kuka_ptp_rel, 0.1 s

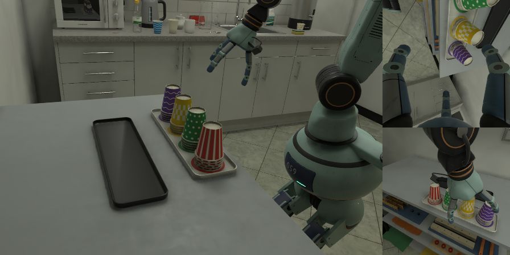R joints 36 -26 133 13 39 -14, 278 -176 1047, 37 -21 -91, 79 -44 43, 142, tips 0 -82 147, 71 41 147, -71 41 146. Torso joints 181. Base. Camera 756 667 1306, -37 -82 -44, -92 38 7

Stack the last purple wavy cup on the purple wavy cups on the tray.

PTP_REL {A1 0.02, A2 -0.25, A3 0.12, A4 -0.02, A5 0.12, A6 0.02}
